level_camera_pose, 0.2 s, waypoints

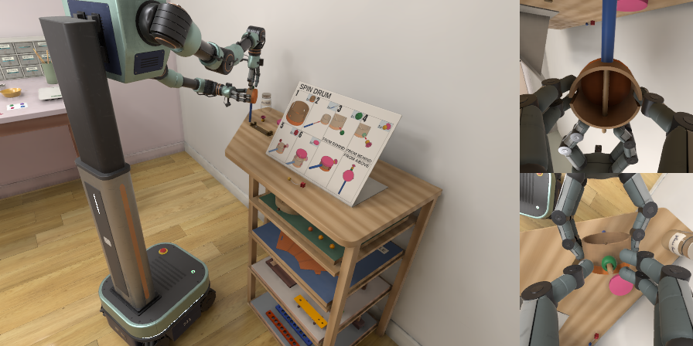R -24 436 1570, -5 100 7, 29 -5 96, 30, tips 0 -24 145, 12 23 147, -12 23 146. L -35 493 1578, 96 7 -28, 28 -1 96, 65, tips 0 41 145, 12 -41 147, -12 -41 147. Base. Camera 1544, 2 52 86, 100 -3 0
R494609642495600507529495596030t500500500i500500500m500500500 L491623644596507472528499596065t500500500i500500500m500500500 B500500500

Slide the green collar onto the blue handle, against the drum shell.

R494608642495600507529495596030 L491620644596507472529499596049t500478496i500518497m500518498
